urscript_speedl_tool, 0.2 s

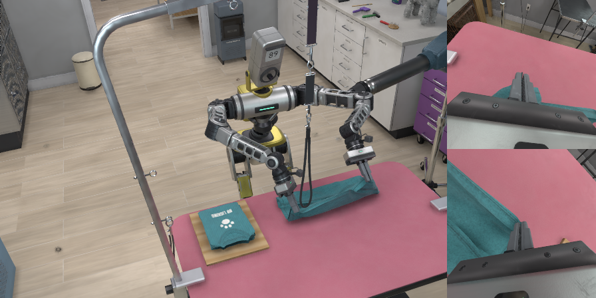R 191 1209 1298, 34 81 -48, -36 -36 -86, 2. L 480 1126 1359, 23 59 -77, -96 -1 -30, 4. Base. Camera 2189, -4 57 82, 100 8 0

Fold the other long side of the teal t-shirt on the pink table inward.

speedl(in_tool([0.012, 0.038, 0.082, 0.02, 0.15, 0.26]), a=5) # right
rq_move(255) # right
speedl(in_tool([0.005, 0.002, 0.196, 0.03, 0.01, 0.00]), a=5) # left
rq_move(253) # left
set_base([0.000, 0.000, 0.00])
